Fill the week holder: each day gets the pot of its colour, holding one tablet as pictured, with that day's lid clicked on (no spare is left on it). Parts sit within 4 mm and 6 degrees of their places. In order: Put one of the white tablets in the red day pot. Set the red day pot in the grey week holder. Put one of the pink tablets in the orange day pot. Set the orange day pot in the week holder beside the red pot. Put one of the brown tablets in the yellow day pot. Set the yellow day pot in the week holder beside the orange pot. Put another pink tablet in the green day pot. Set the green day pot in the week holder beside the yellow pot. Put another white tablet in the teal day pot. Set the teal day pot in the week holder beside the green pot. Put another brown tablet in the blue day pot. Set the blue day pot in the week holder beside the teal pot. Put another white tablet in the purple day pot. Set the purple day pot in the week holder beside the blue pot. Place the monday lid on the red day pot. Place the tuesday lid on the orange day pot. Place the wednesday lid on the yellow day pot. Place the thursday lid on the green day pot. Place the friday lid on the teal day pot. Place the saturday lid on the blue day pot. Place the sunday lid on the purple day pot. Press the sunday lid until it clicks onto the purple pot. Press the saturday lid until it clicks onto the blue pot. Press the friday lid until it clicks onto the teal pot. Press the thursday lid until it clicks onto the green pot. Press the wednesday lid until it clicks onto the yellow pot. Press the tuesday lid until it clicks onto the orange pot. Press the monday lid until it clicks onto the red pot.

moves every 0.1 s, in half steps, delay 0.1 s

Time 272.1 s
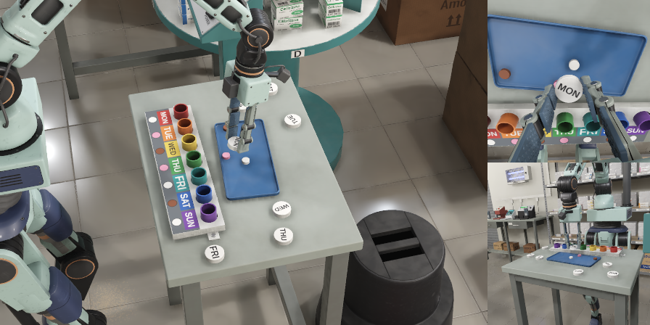C545 R493815586485598491553500415039e439689583

R433494580495474507500e463490549
R433496581495474507500
R435498579495474507500
R435500577495474507500
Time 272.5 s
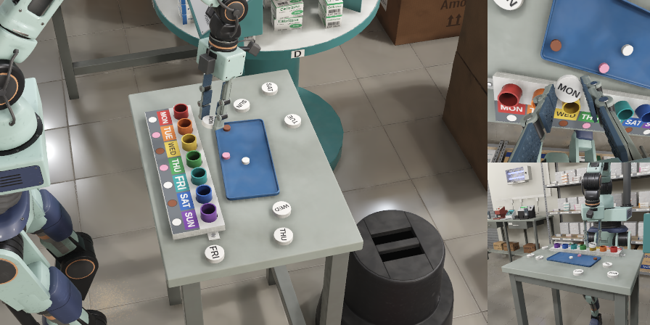C545 R478814603484597484568499427039e431685593

R434502577495474505500
R440504572497476505500
R454510555497482505500
R472512532498490502500
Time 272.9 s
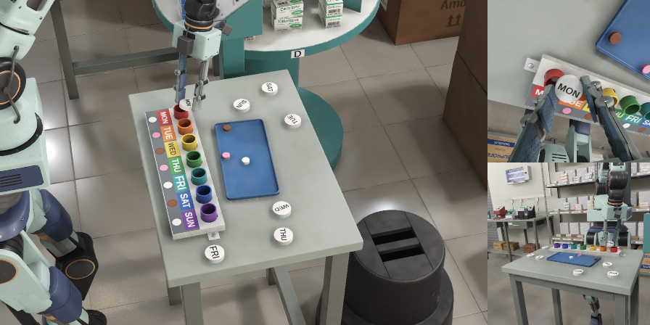C545 R464815619484596477581500441039e424685601

R487508515
R495502505500498500500
hold
hold
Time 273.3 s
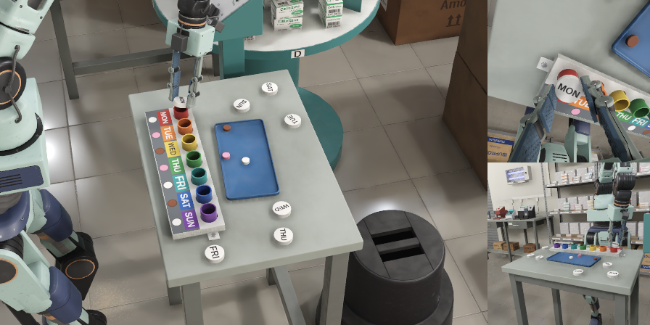C545 R462816622484596476583500444039e423686604

R502508500
R500514500
R498512498
R497504495
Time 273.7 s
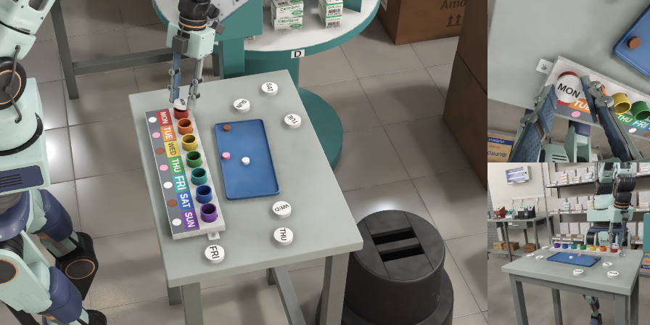C545 R462818622484596476583500444039e423687605

R496500493
R496500493504500497500
R495502495514500491500
R495504495525500484500
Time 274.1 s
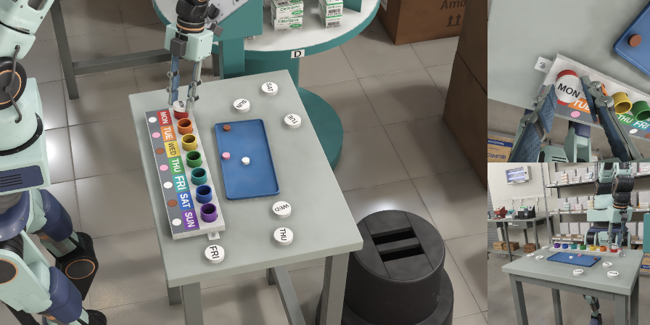C545 R461819621485596478583500444039e423686604

R494506493530500479500
R497506495530500479500
R498506498520500488500
R500504500
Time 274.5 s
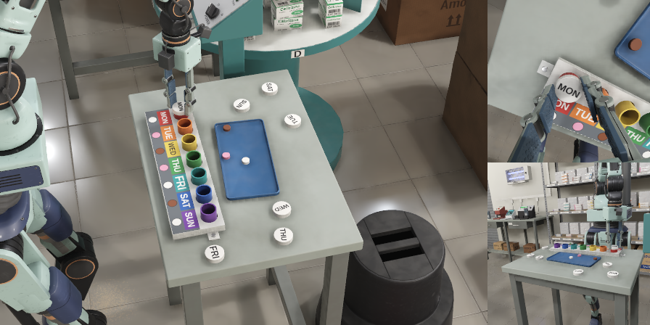C545 R460820620499600499583500444039e419678594

hold
hold
hold
R500504500500500500510
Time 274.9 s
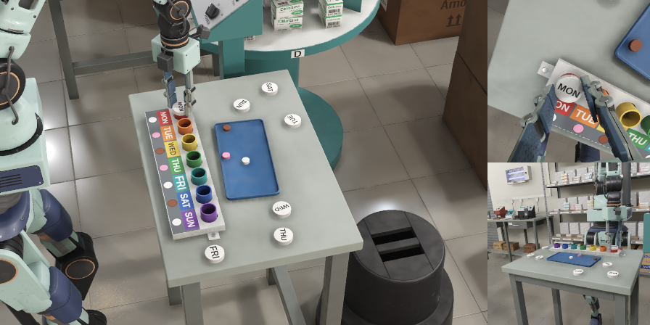C545 R460820620500600500583500444039e419677593

R500504500500500500507
hold
hold
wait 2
R500482500
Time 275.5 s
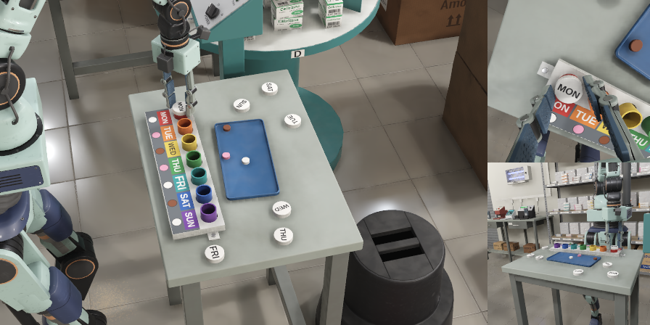C545 R460820620500600500583500444046e419677593

R506466501500506500500
R534466497500524500500
R567478496500544500507
R591492495498556500500
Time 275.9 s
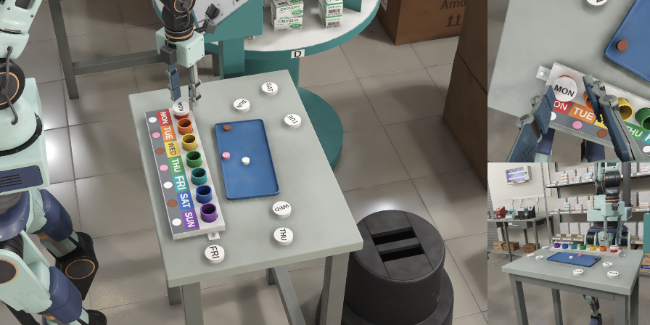C545 R465814619500600500575500434046e418675591

R599498493498562500500
R603504493500566498500
R607506494502566498500
R605510494500566498500
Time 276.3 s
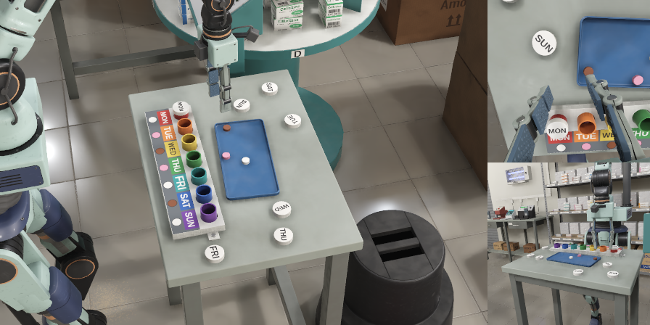C545 R487814618499600500536500407053e426683595

R601512495500564498500
R601514495500564498500
R603516493500564498500
R601520493499564496500
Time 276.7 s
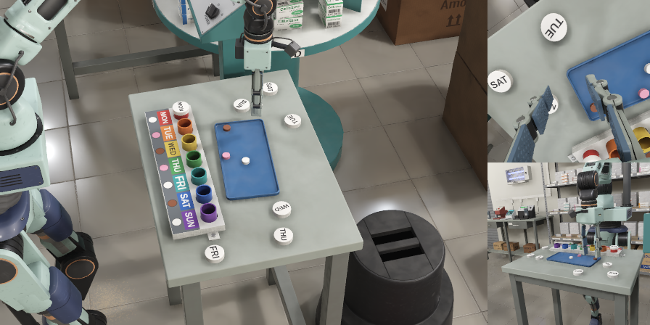C545 R509817617498600499489499401053e437696599

R591524495501558496500
R565524499501544496500
R543522499501530496500
R519512502502514498500
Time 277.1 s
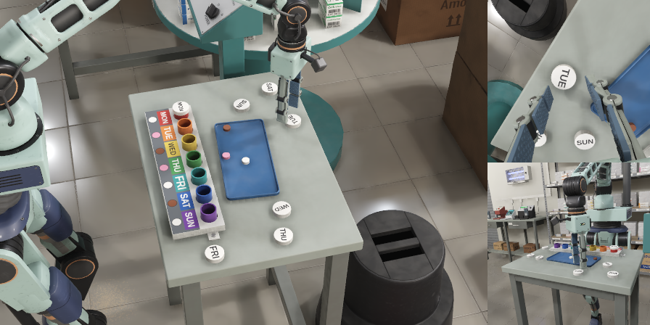C545 R526822616499600500452499412053e448714600

hold
R500498500500500498500
hold
hold
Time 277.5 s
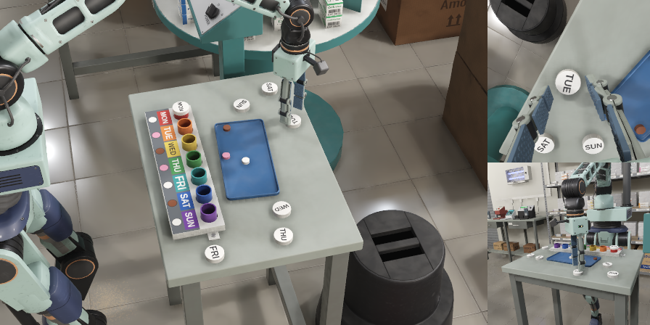C545 R527823616500600500448500414053e449717600

R504510497
R505520497
R504526499
R502522500e503516505
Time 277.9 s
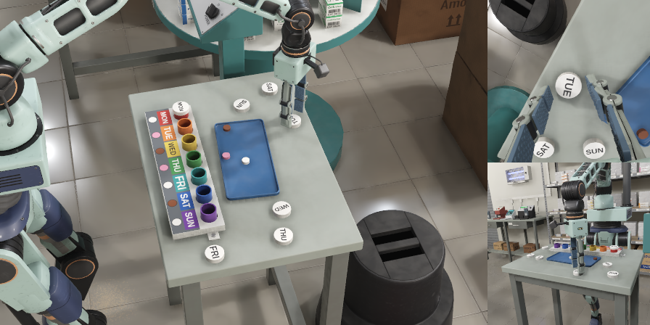C545 R528826616500600500448500414053e450718600

R500514500e499510506
hold
hold
R500500500500500500478
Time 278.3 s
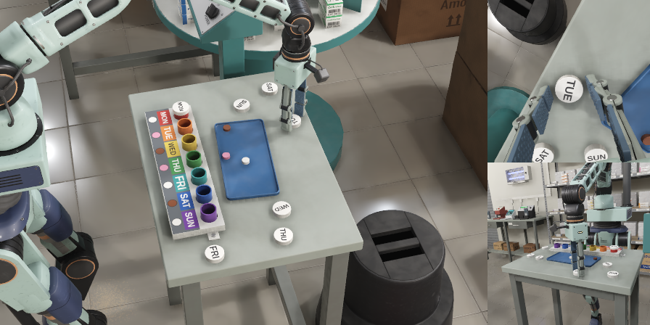C545 R528828616500600500448500414053e450720600

hold
hold
hold
hold
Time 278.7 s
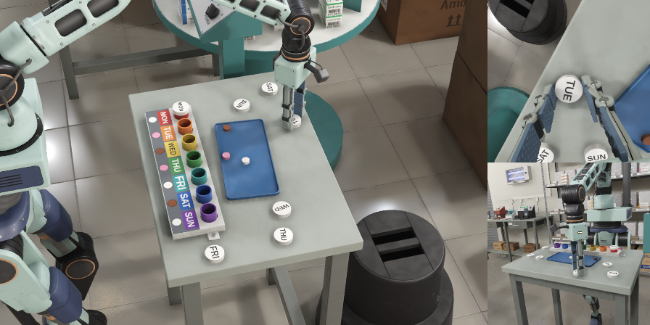C545 R528828616500600500448500414039e450720600

hold
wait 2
R487486499500478502500
R473472498503454505500
R460466494504438507500
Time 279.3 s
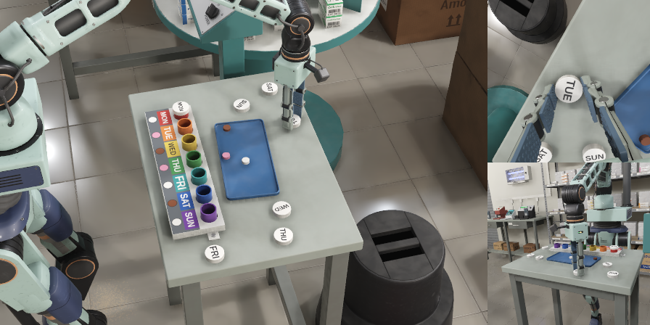C545 R527828616499600500454500411039e450719600

R449472492502430510500
R445478493500430510500
R443480494498430509500
R441482494498428509500
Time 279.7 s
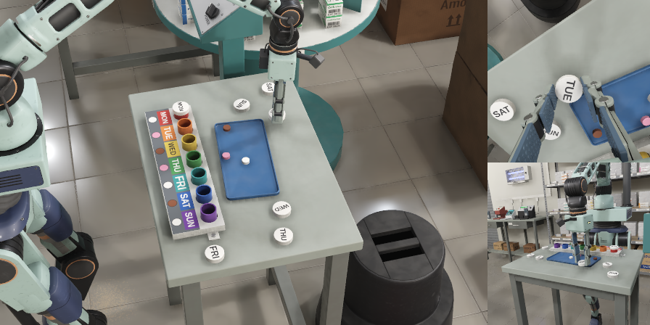C545 R517821614494600500501500400039e446708597

R440484494498428509500
R440486494496428509500
R440488494496428509500
R442490496495430507500
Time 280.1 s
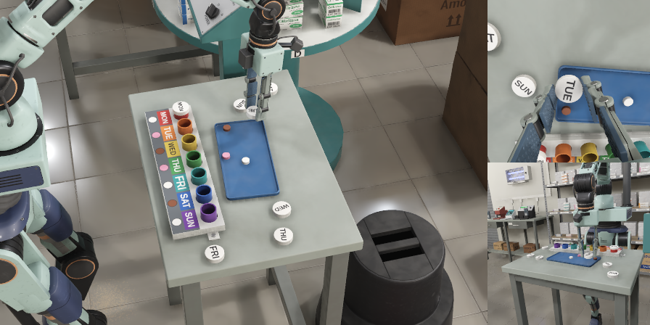C545 R504818613491599494554500416039e441698595

R440490494493430508500e467464507
R438490495493430506500e461462508
R438492495493430506500
R438494495493428504500
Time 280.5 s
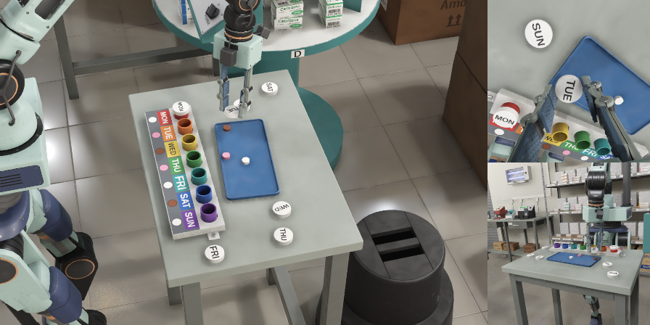C545 R491816612493599485589500454039e434690596

R438494495492428502500
R436494495492430502500
R435496493492430502500
R435500493492430500500
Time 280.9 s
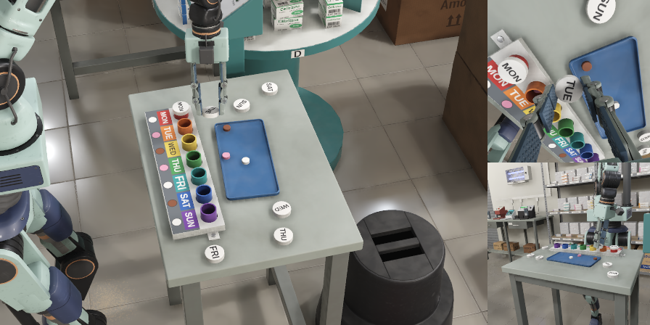C545 R477814611502598478600499508039e424681595

R435504493492432500500
R448508495494442499500
R462512496496454499500
R479510498498472498500
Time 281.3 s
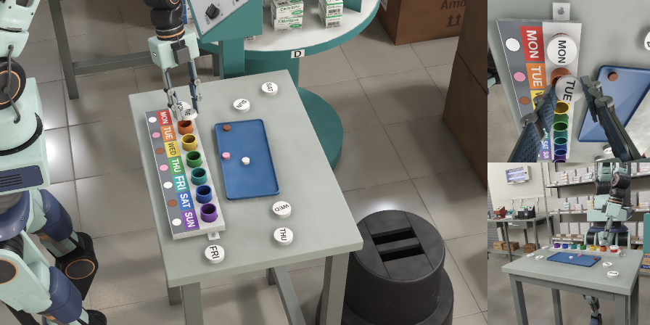C545 R464815609515596477584500555039e414675594

hold
R500500500
hold
hold
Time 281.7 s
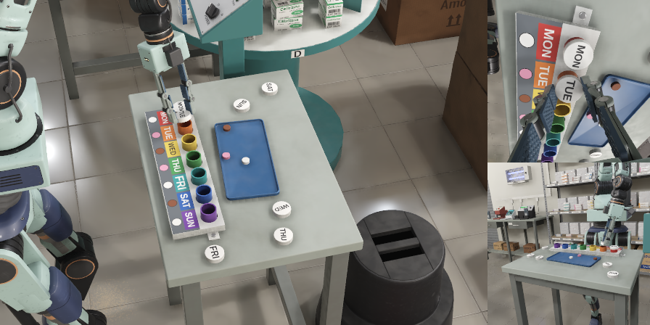C545 R461816609519596478576500565039e412674595

R500506498
R501512496
R503510495
R505504495
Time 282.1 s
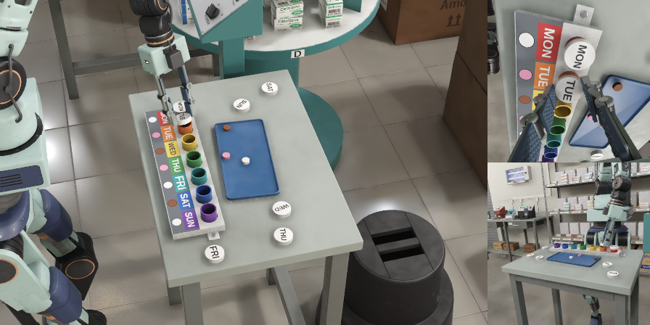C545 R461818608519596478576500565039e413675596

R505502493
R505502493500500502500
R503504493511500512500
R503506493523500522500
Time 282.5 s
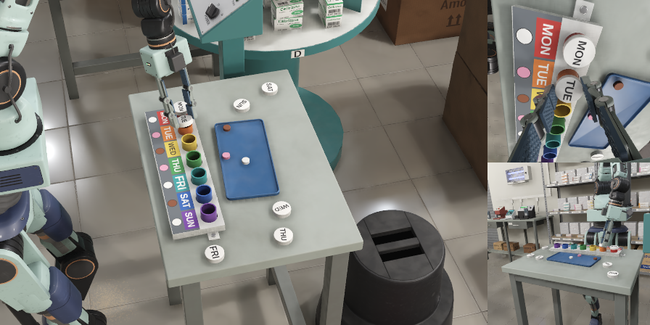C545 R462818607517596479576500565039e414675595

R505506493530500526500
R503506495530500524500
R504506499519500514500
hold
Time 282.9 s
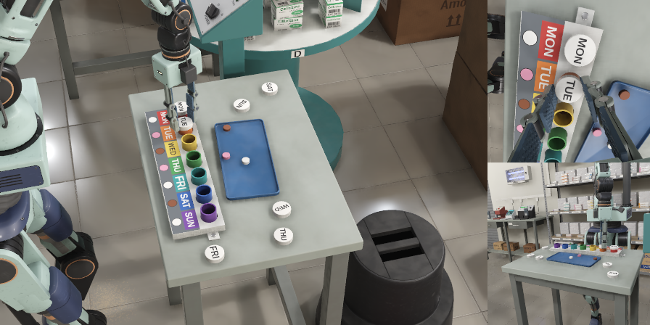C545 R463819606501600498576501565039e425675579

hold
R500504500
hold
hold
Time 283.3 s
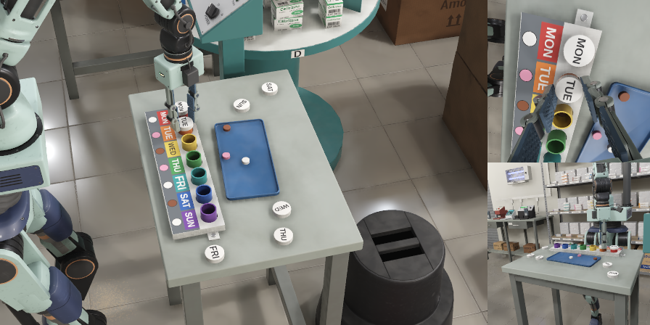C545 R463820606500600500576500565039e427675576

hold
R500502500500500500510
R502502500500500500507
hold
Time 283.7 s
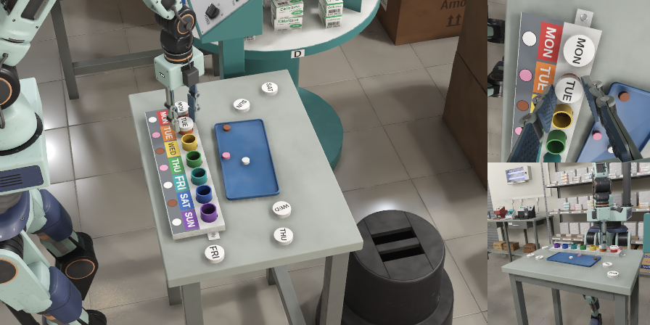C545 R463820606500600500576500565046e427675576

hold
hold
hold
R500482498500502500500
R505466493500506500500
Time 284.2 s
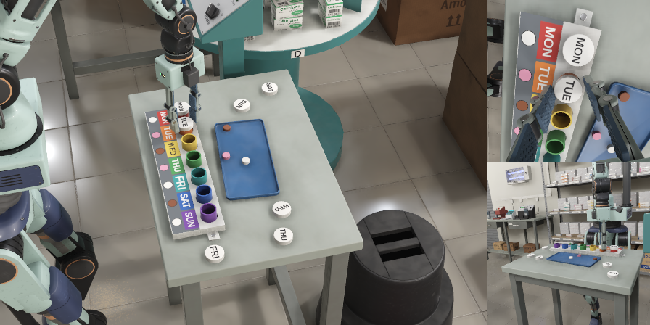C545 R463820606500600500576500565046e427676576

R524468470500522500500
R548480447500536500507
R565492429500546500500
R569498420500552500500
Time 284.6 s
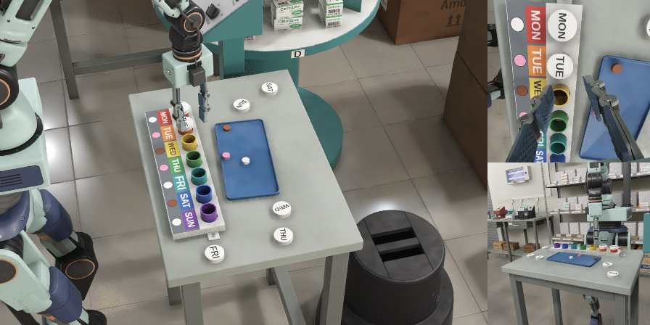C545 R471814598500600500587500549050e425673572

R569504418498552500500
R572506417498552500500
R573506419500552500500
R571508420500552498500e531524483
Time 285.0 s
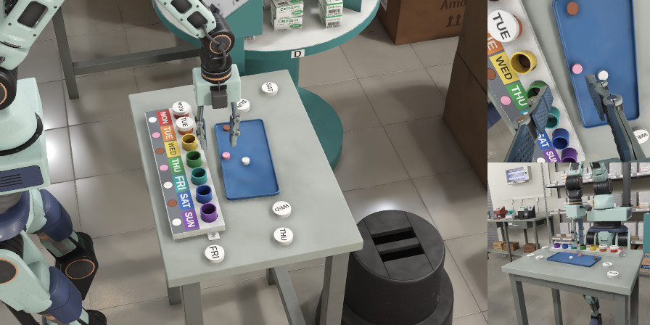C545 R486814580499600500599501511053e431677566

R571510418498552498500
R571512422498552498500
R571514420500552498500
R569516420500552498500
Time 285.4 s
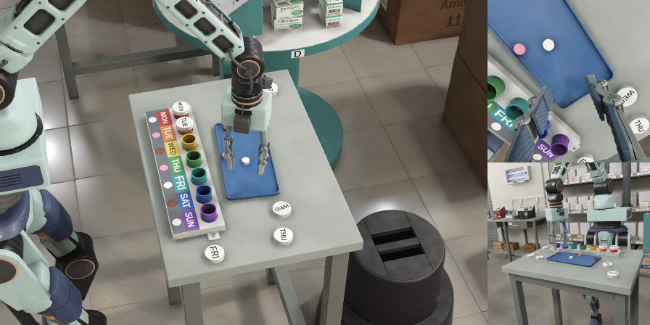C545 R502817563499600500596501472053e440683561

R569518422500552498500
R565522429498546498500
R546522447498536498500
R530520467500524498500
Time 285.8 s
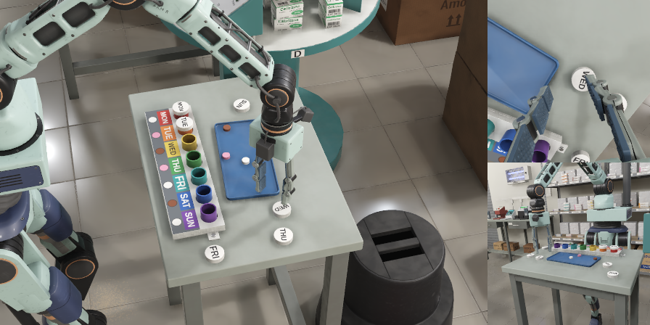C545 R516821547498600500580501440053e449694556

R513512485499512496500
hold
hold
hold
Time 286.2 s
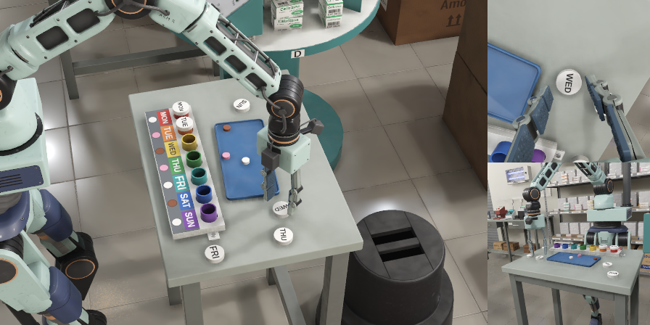C545 R519823544500600500575500433053e451698555

R502510502
R505520503
R503524504
R502520502
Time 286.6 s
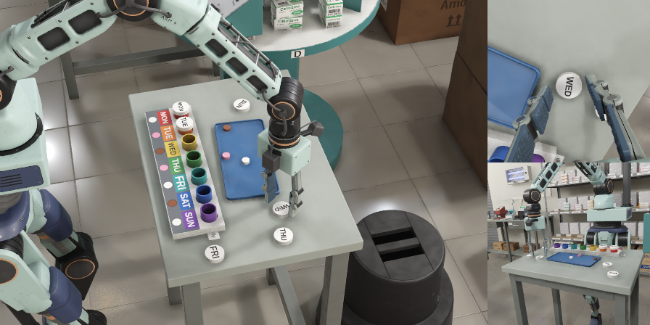C545 R519826545500600500575500434053e452699555

R500512500
hold
hold
hold
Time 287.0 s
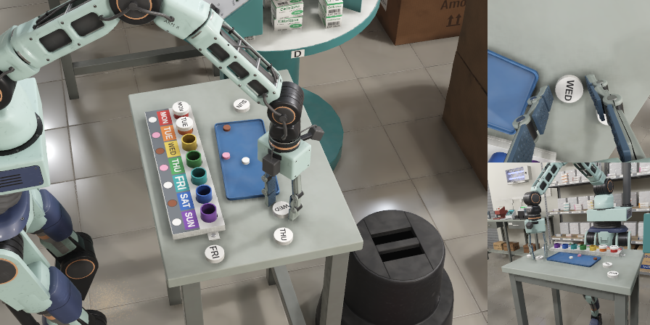C545 R519828545500600500575500434053e453701555

R500500500500500500478
hold
hold
hold
hold
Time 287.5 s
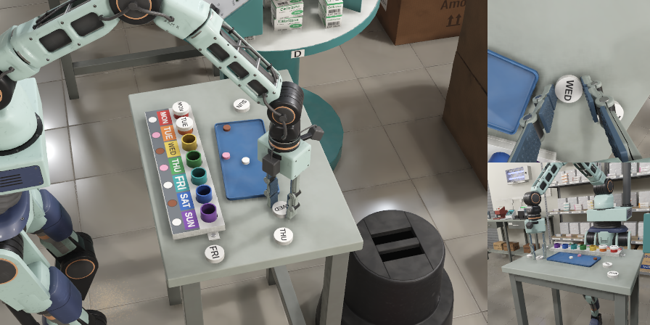C545 R519828545500600500575500434039e453700555

hold
hold
hold
R497480505498492502500
R488460513496484503500
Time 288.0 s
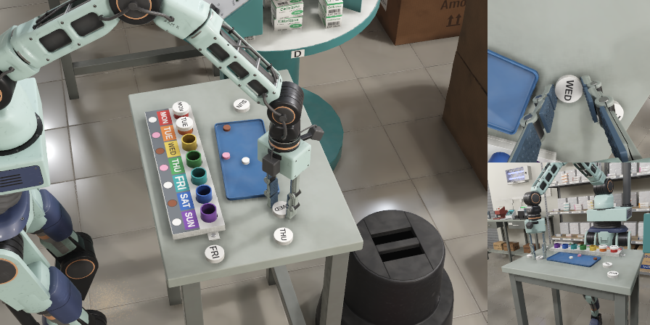C545 R519828545500600500575500434039e453700555

R465450536495468505500
R443454557493454506500
R430464568489448506500
R423472573489446506500
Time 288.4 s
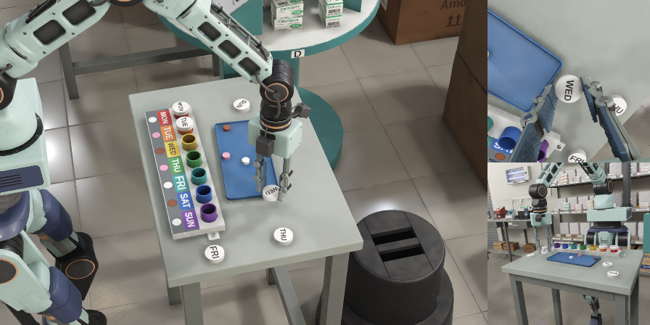C545 R512819552498600496588500452039e447691559

R422482576489446506500
R420486576489446504500
R420488576488446502500
R420490576488446501500e444466555
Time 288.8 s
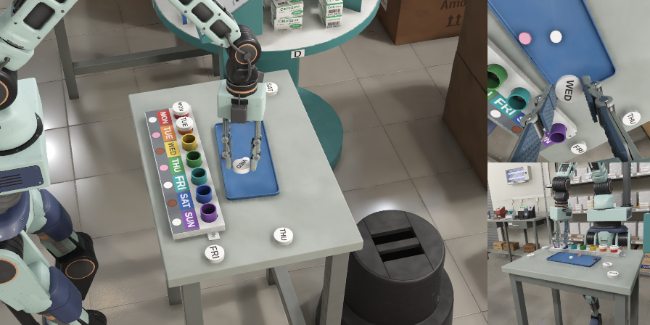C545 R495814568499599486600500491039e436681570

R422496576488446501500e444472555
R422500576490446500500
R422504574489448498500
R426508567491452496500
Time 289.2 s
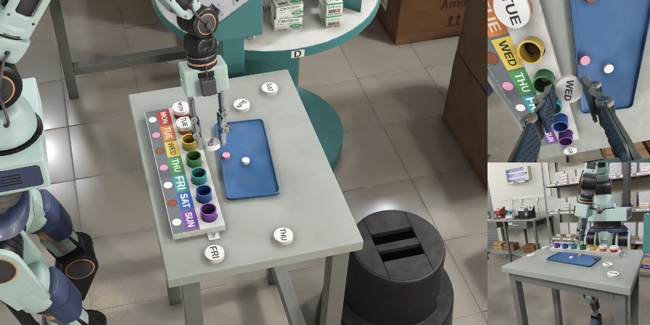C545 R478813584507597479595500532039e423674581

R445514550493462497500
R467516529496476499500
R486512513498488500500
hold
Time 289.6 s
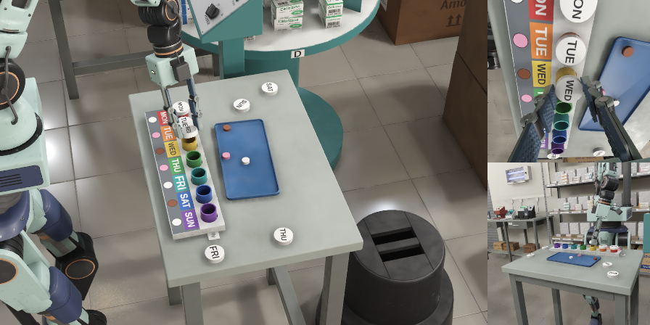C545 R465816595517596476582500558039e415673589

hold
hold
hold
R500506498
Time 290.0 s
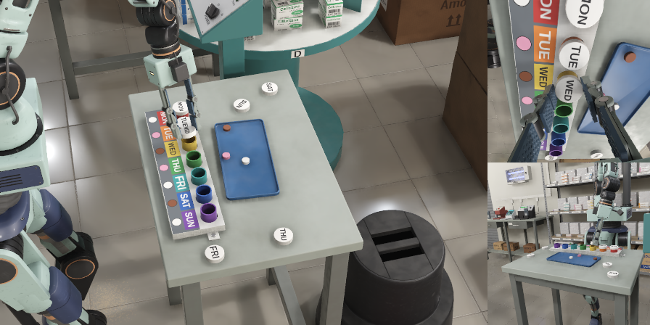C545 R465816596517596476581500559039e415673590

R499512496502500500500
R501510494
R502504491
R505500493
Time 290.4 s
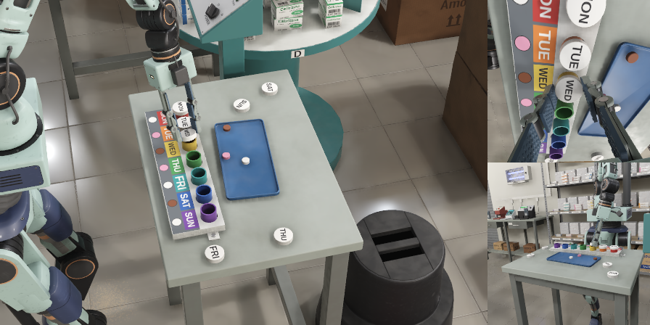C545 R465818595517596477581500559039e416674590

R503502495502500502500
R503504495512500510500
R503506493525500519500
R503506493532500524500
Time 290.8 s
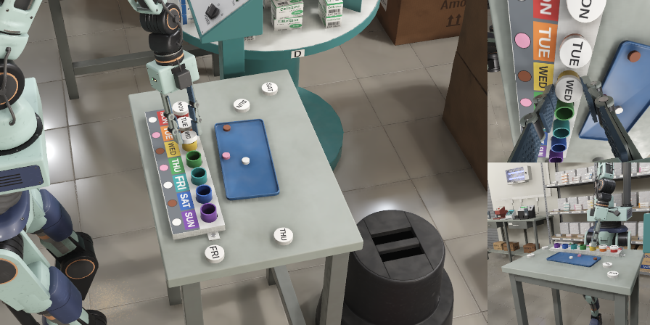C545 R465819594513598483581500559039e418673586

R501510494531500522500
R499512496520500516500
R497514496
hold
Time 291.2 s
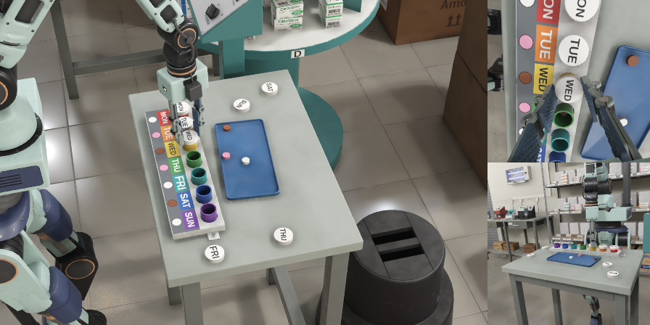C545 R467818593501600501581498559039e427673568

hold
hold
hold
R502502500
